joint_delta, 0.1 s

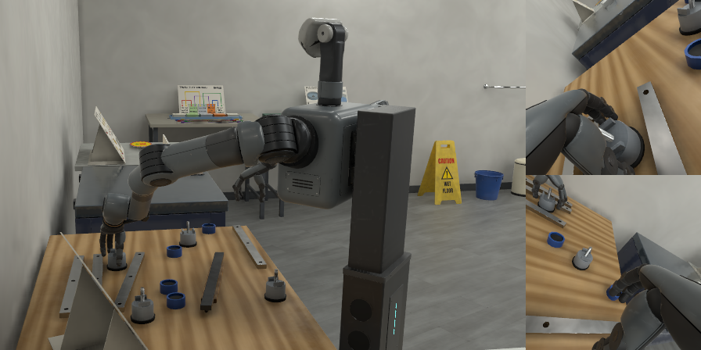R joints 2 93 -29 126 52 -33 37, 496 -332 164, 0 0 -100, 95 30 0, 69, tips 16 4 124, 27 89 125, 6 89 124, -16 89 121. L joints 68 40 -97 67 78 -20 16, 698 135 38, 0 1 -100, -81 58 0, 68, tips 17 -5 124, 27 -89 125, 6 -89 125, -16 -89 121. Torso joints 735. Base. Camera -602 1421 712, 50 -84 -22, -86 -52 3

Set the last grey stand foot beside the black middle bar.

R569448459474539471416503t500497500i500503500m500503500r500503500 L516533507546485482522500t500500500i500499500m500500500r500500500 B500500500
